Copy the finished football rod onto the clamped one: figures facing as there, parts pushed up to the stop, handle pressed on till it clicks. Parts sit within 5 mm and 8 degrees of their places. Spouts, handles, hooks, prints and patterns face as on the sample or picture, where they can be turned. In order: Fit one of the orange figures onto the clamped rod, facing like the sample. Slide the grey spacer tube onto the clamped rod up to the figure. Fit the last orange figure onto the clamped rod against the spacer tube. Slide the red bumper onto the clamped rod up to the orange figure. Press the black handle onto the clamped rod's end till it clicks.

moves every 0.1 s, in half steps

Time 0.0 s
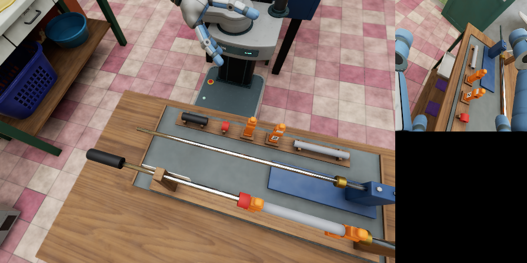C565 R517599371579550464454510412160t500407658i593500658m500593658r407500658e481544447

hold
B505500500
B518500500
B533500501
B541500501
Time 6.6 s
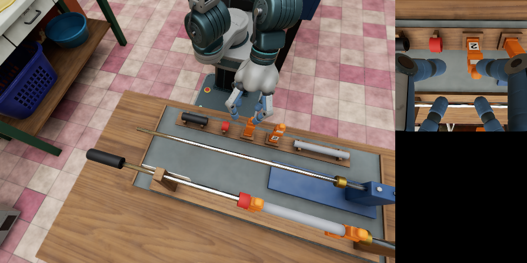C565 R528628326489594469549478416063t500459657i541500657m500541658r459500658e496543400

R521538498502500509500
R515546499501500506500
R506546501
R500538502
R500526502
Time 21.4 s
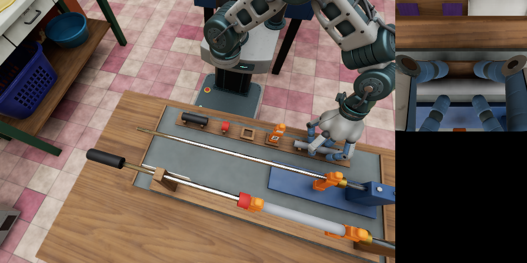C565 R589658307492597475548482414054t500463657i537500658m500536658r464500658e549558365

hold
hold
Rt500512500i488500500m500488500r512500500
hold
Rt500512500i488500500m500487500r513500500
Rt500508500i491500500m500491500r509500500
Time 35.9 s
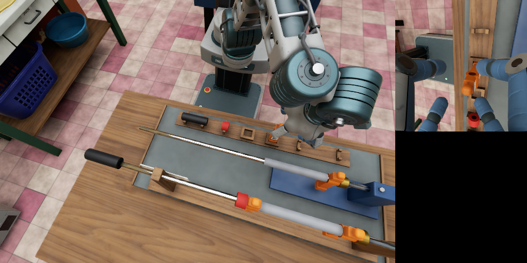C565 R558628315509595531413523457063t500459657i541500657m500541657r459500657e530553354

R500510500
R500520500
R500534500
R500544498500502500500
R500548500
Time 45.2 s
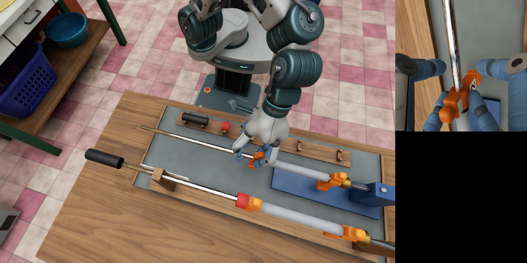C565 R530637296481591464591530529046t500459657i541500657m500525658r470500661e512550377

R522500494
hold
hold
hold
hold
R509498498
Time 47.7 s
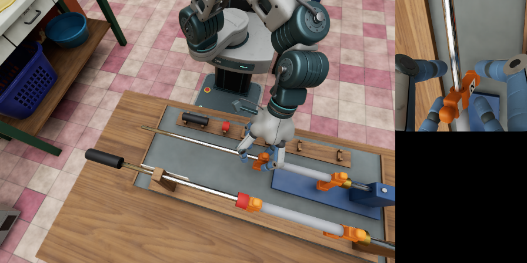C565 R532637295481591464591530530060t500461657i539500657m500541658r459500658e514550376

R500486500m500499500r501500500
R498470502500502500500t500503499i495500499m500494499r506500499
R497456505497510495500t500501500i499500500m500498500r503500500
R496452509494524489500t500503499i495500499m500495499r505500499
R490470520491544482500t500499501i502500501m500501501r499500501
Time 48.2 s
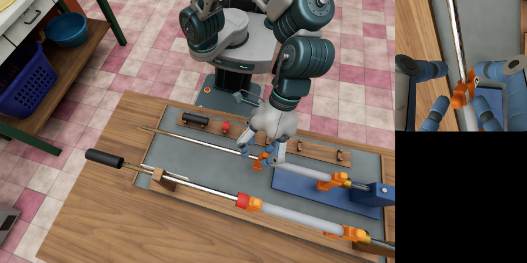C565 R531629296482591463594527521055t500463657i536500657m500538657r463500657e512548379

R484494527489562473500m500501500r499500500
R481510533486572469500
R481516535484576468500t500499500
R481518533486576469500
R481518533486576467500
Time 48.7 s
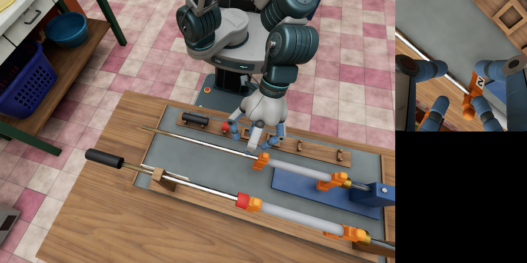C565 R527631305482591463591500458057t500462658i538500658m500538657r462500657e506546386

R481518533486574467500
R481518535486574467500
R481518533486576467500
R481518533487576465500
R481518533487574465500
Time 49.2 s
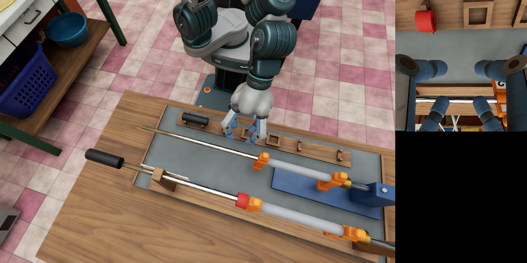C565 R522636314484591462539470413058t500462657i538500658m500538657r462500657e500545393

R481518535487574465500
R481516533489576465500
R481516533489576465500e484502527
R483518533489574465500e486504530
R481518535489574465500
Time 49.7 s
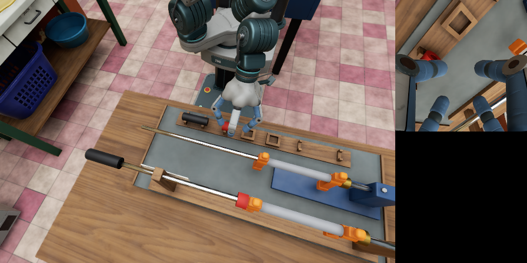C565 R517641323486591461465458416058t500462657i538500658m500538657r462500657e496545400

R481518533489574465500
R482518531488572467500
R486512528491560472500
R490510520494544478500
R494506511496524489500
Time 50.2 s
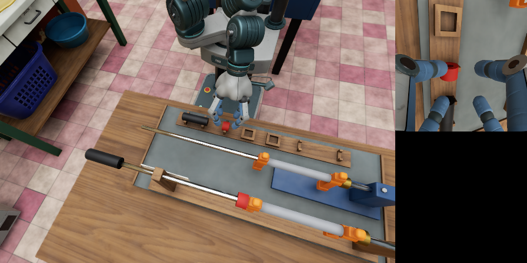C565 R513645330487591460416468455058t500462657i538500658m500538657r462500657e493544406

R497502504499508496500
hold
hold
R500512498
R500526498
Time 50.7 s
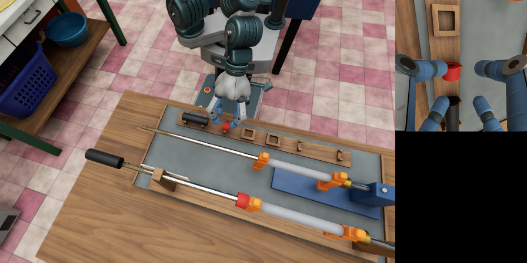C565 R513646330488591460414470459058t500462657i538500658m500538657r462500657e493544406

R500542500500502500500
R502548500
R502544498
R500534498
R498518500
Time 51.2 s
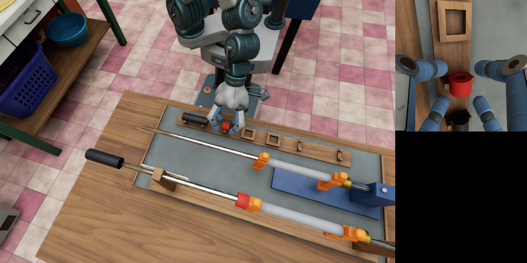C565 R513657330487591460414470460058t500462657i538500658m500538657r462500657e498547400

hold
hold
Rt500506500i493500500m500495500r505500500
Rt500512500i487500500m500489500r511500500
Rt500512500m500489500r511500500
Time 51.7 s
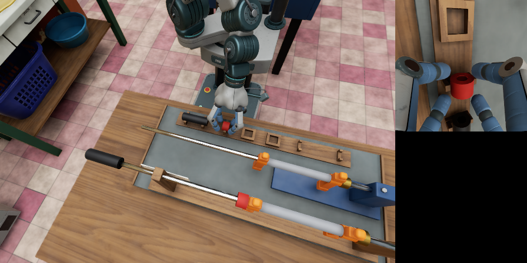C565 R513657330487591460414470460044t500470658i530500658m500532657r468500657e498547399

Rt500505500i494500499m500494500r506500500
Rt500503500i497500499m500495500r504500500
Rt500503499i494500498m500496499r504500499
Rt500509496i485500494m500487495r513500495
Rt500514493i477500489m500479490r521500490
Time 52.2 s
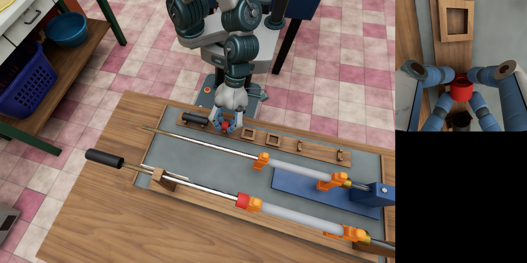C565 R513657330487591460414470460033t500475657i524500657m500527657r473500657e498547399

Rt500513494i480500490r520500490
Rt500511495i483500491r518500491
Rt500511495i484500492m500479489r518500491
Rt500512495i483500492m500478489r519500491
hold
R502498500i482500491m500477488r520500490
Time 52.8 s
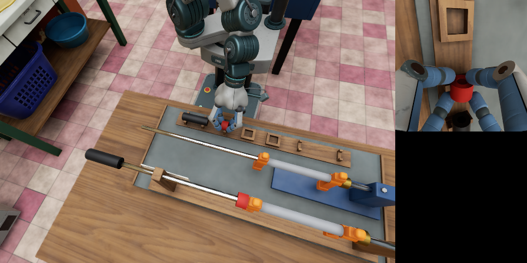C565 R513657330487591460414470460032t500476656i522500656m500527657r474500656e498547399

R502486500
R500472500i482501491m499478489r520501490
R490458500i482501491m499478489
R473452501498500502500
R446462503
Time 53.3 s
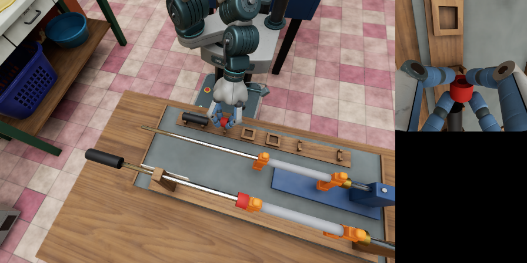C565 R511649330487590459414469460032t500476656i522500656m500527657r475500656e493545405

R421476507497500504500
R403482507495498505500
R394482509495500505500
R392482509495500505500i482501491m499478489r519501490
R393482507495500505500i482501491m499478489r519501490
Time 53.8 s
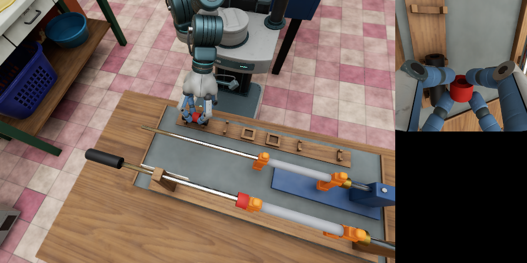C565 R486644332484588455415465460032t500476656i522500656m500527657r475500656e484543417

R394484507495500505500i482501492m499478489r519501491
R394482509493500505500i482501491m498477488r519501491
R392482509493498505500i482501491m498477488r519501491
R393482507495498505500i482501491m498478489r519501491
R393484503495500505500i482502491m498478489r519502491
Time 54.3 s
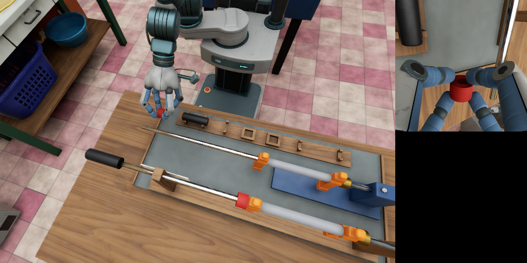C565 R457639335481585451417459461033t500475656i522500656m500527657r475500656e480543425

R399486494495500505500i483502491m498478489r518502491
R415492475495500505500i483502491m498478489r518502491
R435500456495500505500i483502491m498478489r518502491
R460506453i483502491m498478489r518502491
R480504465497500504500i483502491m498478489r518502491
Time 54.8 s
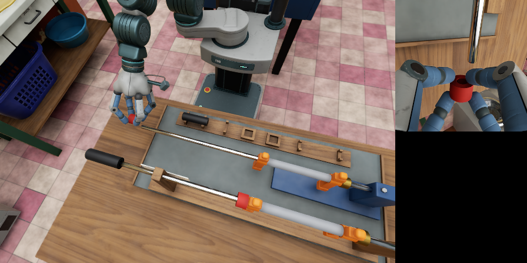C565 R437638328478582448419455462033t500475656i522500656m500527657r475500656e475545418

R494502480i483502491m498478489r518502491
Ri483502491m498478489r518502491
Ri483502491m498478489r518502491
Ri483502491m498478489r518502491
Ri483502492m497478489r518502492
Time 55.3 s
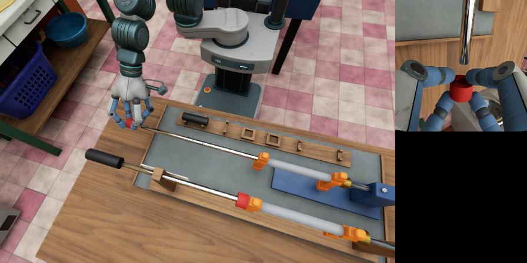C565 R436638325477582447420454463033t500475656i522500656m500527657r475500656e474545416

Ri483502492m497478489r518502492
R506500499i483502492m497478489r518502492
R517500495500498500500i483502492m497478489r518502491
R526500491500496500500i483502492m497478489r518502491e504504503
R529500489i484502492m497478489r518502491
R526500493500498500500i484502492m497478489r518502491
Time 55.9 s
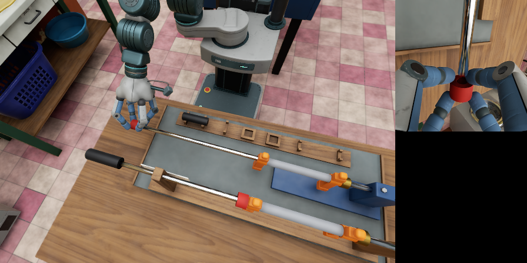C565 R441638324478582447420453462033t500475656i522500656m500527657r475500656e475545416

R526500491i484502492m497478489r518502491
R526502493i484502492m497478489r518502492
R526500493i484502492m497478489r519502491
R531500490i484502492m497478489r519502491
R533500490t499512495i484503492m497478489r519502491
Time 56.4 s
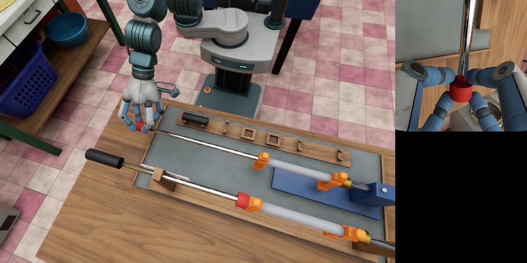C565 R446638322478582447420453462032t500476656i522500656m500527657r474500656e477545415

R526500491i485503492m497478489r519503491
R518500493i485503493m497478489r519503491
Ri485503493m497478489r519503491
Ri488503495m496478489r519503491
Rt499511495i491503495m496481490r520502490
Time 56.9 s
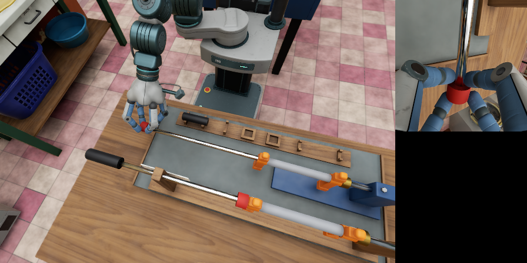C565 R449638321478581446421453461028t500476656i517500654m500523655r472500657e478545414

R504502501t499509496i495502497m496484492r518502492
Rt500504499i498501499m498492497r509501497
R500500502t500500501i500500501m500501500r501500500
R498500502t500498500i502500500m500502500r498500500
Rt500496500i504500500m500504500r496500500
Rt500489500i516500501m500511501r490500500
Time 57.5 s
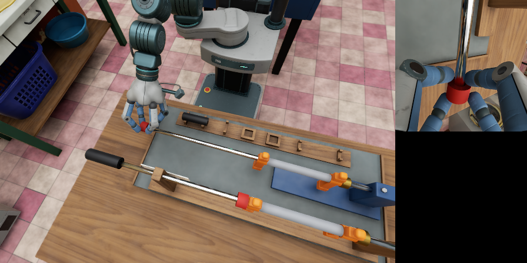C565 R449638321479582447421454461035t500473657i520500655m500527655r469500657e477545414

Rt500484500i522500501m500517501r486500499
Rt500488500i517500502m500514501r492500500
Rt500495500m500506501r497500500
hold
R509500498499502496500
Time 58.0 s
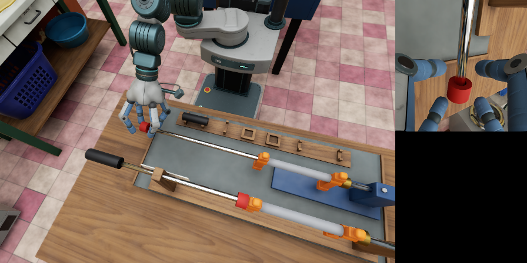C565 R449638321479582446420454461061t500460657i539500657m500541657r459500657e477545414

R517500497498506491500r501500500
R521500498496508489500
R519500498496506489500
R513502498
R504502501500502498500
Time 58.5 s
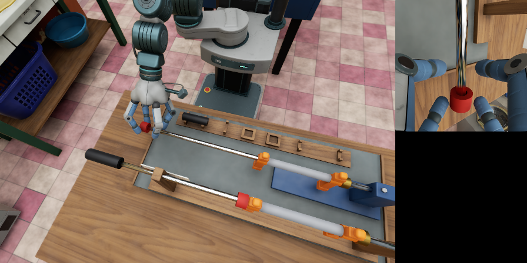C565 R453638320482582445415459466061t500460657i539500657m500540657r460500657e478545415

hold
hold
R500500500t500505500i495500500m500495500r506500500
Rt500511500i489500500m500488500r512500500
Rt500511500
hold
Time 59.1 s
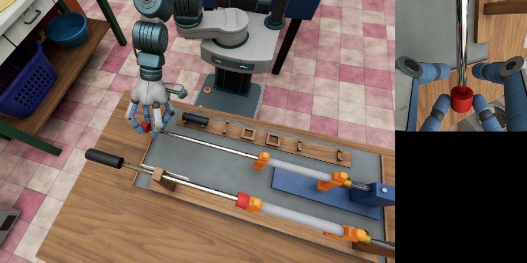C565 R453638320482582446415459467046t500469657i531500657m500534658r467500658e478545414

Rt500503498i493500497m500490496r510500496
Rt500511493i479500489m500474487r526500487
Rt500521487i466500478m500460475r540500475
Rt500521488i468500478m500458473r542500473
Rt500512494i476500484r542500473
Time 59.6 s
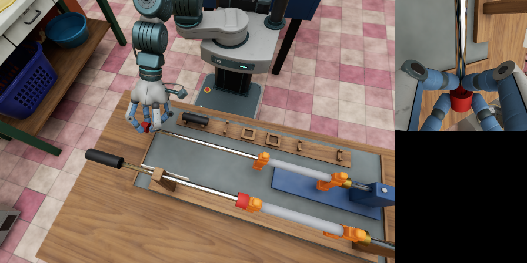C565 R453638320482582446415459467028t500484649i515500649m500530656r469500657e478545414

Rt500508496i480500487
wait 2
Rt500483502i507500499
Rt500473509
Rt500469510i517500507
Rt500468506i517500507r541500473
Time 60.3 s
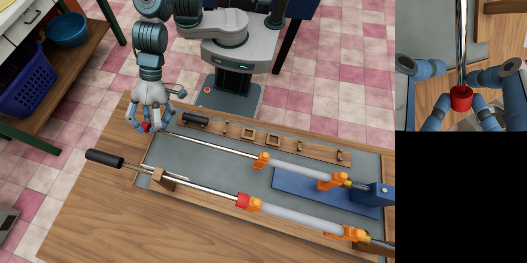C565 R453638320482582446415459467055t500456658i525500652m500531656r469500657e478545414

Rt500467501i517500506
Rt500469499i518500504
Rt500481499i518500503
Ri518500502
Rt500499500i519500502
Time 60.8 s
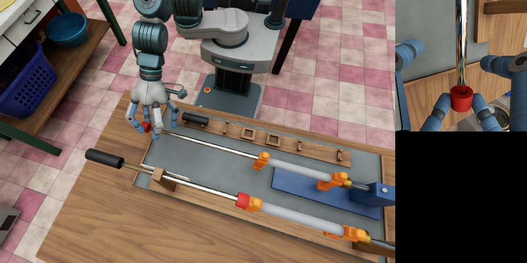C565 R453638320482582446415459467089t500422658i550500658m500531656r470500657e478545414

hold
hold
hold
R509500498500498500500
R515500495
R524500493
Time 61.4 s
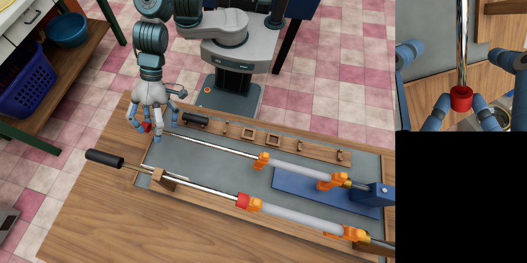C565 R453638320482582446415459466089t500423658i561500659m500531656r470500657e478545414

R530498492500498500500
R530500492500496500500
R524500493
R517500495
R511500496500498500500
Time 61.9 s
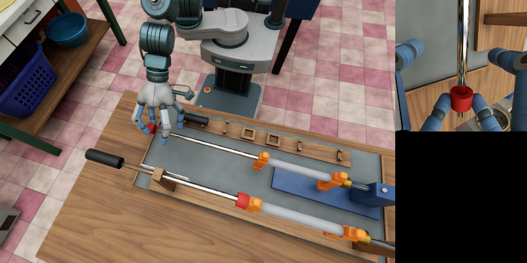C565 R458638319482582445416459465089t500423658i561500659m500531656r470500657e479545413

hold
hold
R513498496
R522500494500498502500
R539500489
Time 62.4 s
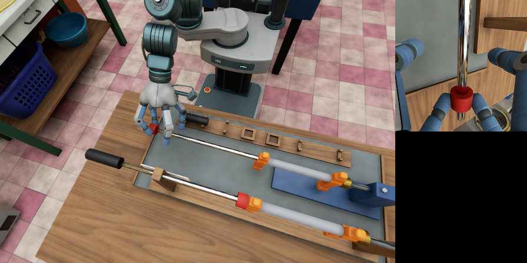C565 R460638318482582445416458465089t500423658i561500659m500531656r470500657e480544413

R554500484
R563500480502498500500
R567500481
R567500481
R565500480
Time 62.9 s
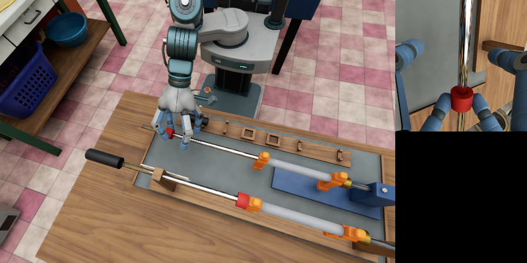C565 R474638314481582446417458464089t500423658i561500659m500531656r470500656e483544409

R556500485
R545500489
R535500491
R526500493
R517500495
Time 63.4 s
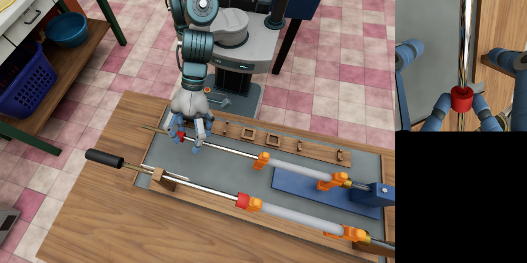C565 R481639311481582446417458464089t500423658i561500659m500531656r470500656e486545405

hold
R509500498
hold
Rt500492499i513500498
Ri515500499
Ri514500499
Rt500498500i509500500
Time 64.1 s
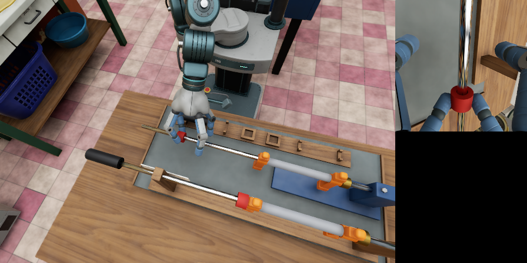C565 R482639311481582446417458464097t500415657i574500658m500531656r470500656e486545405

Ri508500500
Ri507500499
Ri507500499
hold
hold
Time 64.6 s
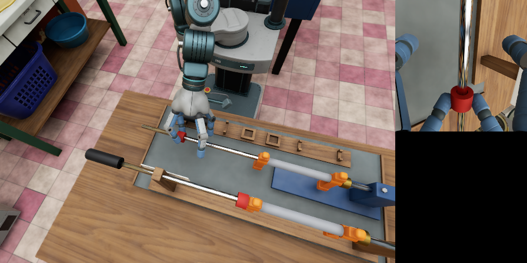C565 R482639311481582446417458464097t500415658i584500657m500531656r470500656e486545405

hold
R515500497
R526500493500498502500
R543500488
R558500483
R569500481500498500500
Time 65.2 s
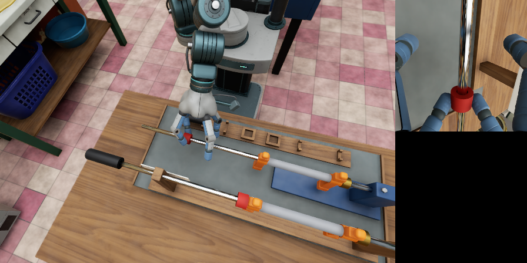C565 R488639309481582446417457464097t500415658i585500657m500531656r470500656e489545402

R574500478
R576500478
R576500478
R576500478
R576500478
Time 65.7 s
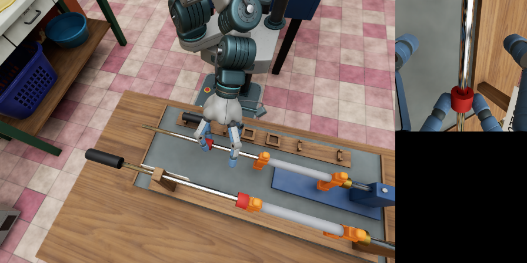C565 R504639304480582446417456464098t500415658i585500657m500532656r471500656e496546394

R576500478e536514473
R576500478
R574500478
R576500478
R576500478
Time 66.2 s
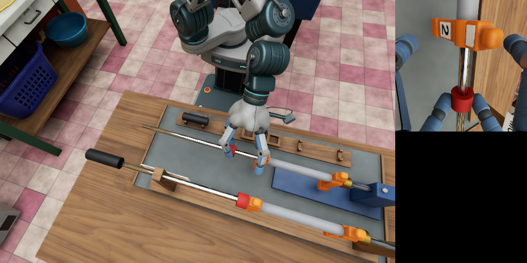C565 R521639299480582446418456464098t500415658i585500657m500532656r471500656e506549386

R571500480
R561500482
R549500487
R536500491
R530500492
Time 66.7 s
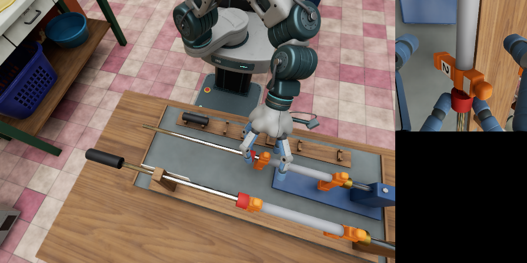C565 R533639295480582446418457464098t500415658i585500657m500532656r471500656e513551381

hold
hold
hold
R513500498500496502500
R515502497501496504500
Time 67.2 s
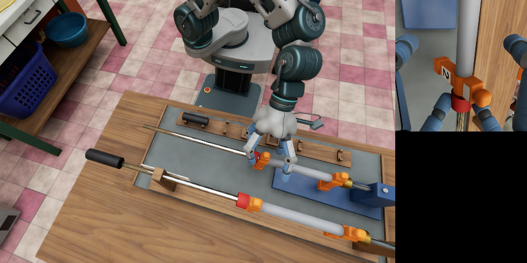C565 R535639294480582446419455463098t500415658i585500657m500532656r471500656e515552380

R515502497
hold
hold
R504500501
R500500502
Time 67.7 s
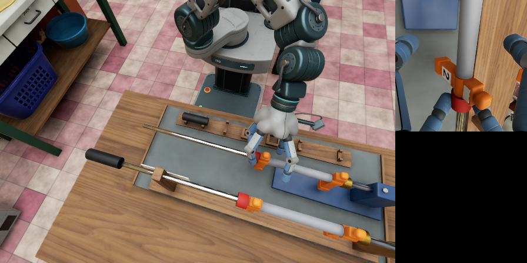C565 R535639294479582446419455462098t500415658i585500657m500532656r471500656e516552380

R498500502
hold
R500500502
hold
Rm500480490r519500490
Rm500509499r493500498
Rm500508498
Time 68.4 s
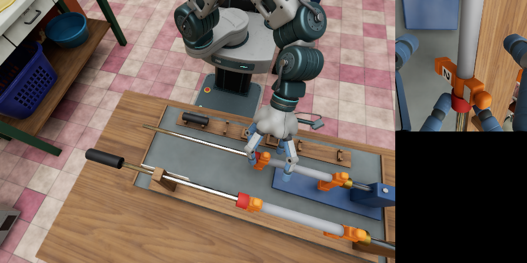C565 R535639294480582446419455462100t500415658i585500657m500534656r470500655e515552380

Rm500508498r493500498
Rm500510499r491500499
R500500500m500508501r487500502
Rm500504502r491500503
Rm500501502r495500503
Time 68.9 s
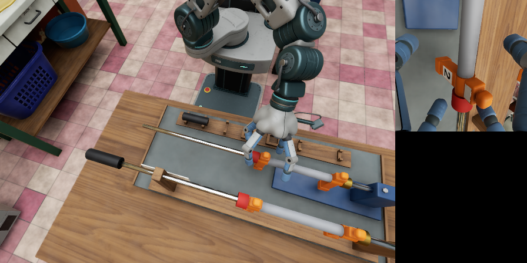C565 R535639294480582446419455462112t500415658i585500657m500546656r456500655e515552380

Rm500499502r499500502
hold
hold
R503488507t500512500i487500500m500498500r501500501
R505474517m500499500
R501456535t500511500i488500500m500499500r501500500
